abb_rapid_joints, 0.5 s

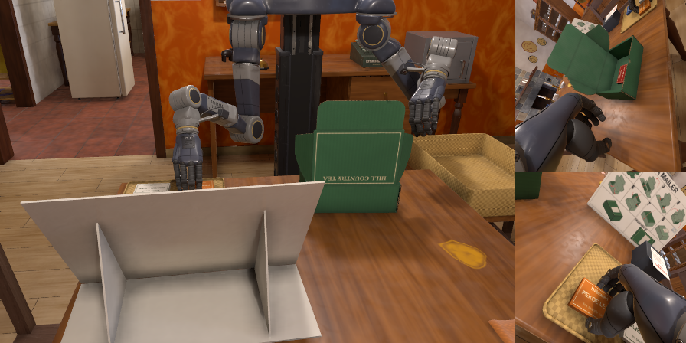R joints 16 19 26 101 17 -90 -40, 457 -385 780, 0 0 -100, 100 4 0, 54, tips 15 11 124, 21 80 125, 4 80 126, -12 79 122, -28 90 109. L joints 66 43 -56 117 60 -89 -32, 456 234 911, 26 10 -96, -63 77 -9, 30, tips 15 -24 124, 21 -69 125, 4 -70 125, -13 -70 121, -27 -72 109. Torso joints 499. Base. Camera 1495 -330 1304, -90 10 -43, 11 99 0
T_ROB_R: MoveAbsJ [15.6,19.2,25.7,100.7,16.8,-90.2,-39.9], vmax, fine, tool0;
T_ROB_R: g_MoveTo 53.9;
T_ROB_R: Set_thumb [15.2,10.7,124.4];
T_ROB_R: Set_index [20.9,79.8,125.3];
T_ROB_R: Set_middle [4.2,79.5,125.6];
T_ROB_R: Set_ring [-12.3,78.5,122.2];
T_ROB_R: Set_little [-27.5,89.9,109.0];
T_ROB_L: MoveAbsJ [65.8,43.5,-55.7,116.9,59.7,-88.9,-32.0], vmax, fine, tool0;
T_ROB_L: g_MoveTo 30.4;
T_ROB_L: Set_thumb [14.6,-24.1,124.0];
T_ROB_L: Set_index [21.1,-69.5,125.4];
T_ROB_L: Set_middle [4.1,-69.6,125.3];
T_ROB_L: Set_ring [-13.0,-69.8,121.3];
T_ROB_L: Set_little [-27.4,-71.8,108.9];
Set_torso [498.7];
Set_base [0.0,0.0,0.0];

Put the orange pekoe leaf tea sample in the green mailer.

T_ROB_R: MoveAbsJ [15.5,22.4,24.8,104.1,15.3,-95.9,-37.4], vmax, fine, tool0;
T_ROB_R: g_MoveTo 35.7;
T_ROB_R: Set_thumb [15.9,31.0,121.5];
T_ROB_R: Set_index [21.0,69.8,124.3];
T_ROB_R: Set_middle [4.2,74.8,124.4];
T_ROB_R: Set_ring [-12.3,75.4,122.1];
T_ROB_R: Set_little [-27.5,90.3,109.0];
T_ROB_L: g_MoveTo 30.1;
T_ROB_L: Set_thumb [14.7,-24.0,124.0];
T_ROB_L: Set_middle [4.1,-69.7,125.3];
T_ROB_L: Set_ring [-13.0,-69.8,121.2];
T_ROB_L: Set_little [-27.4,-71.9,108.9];
Set_base [0.2,0.0,0.0];
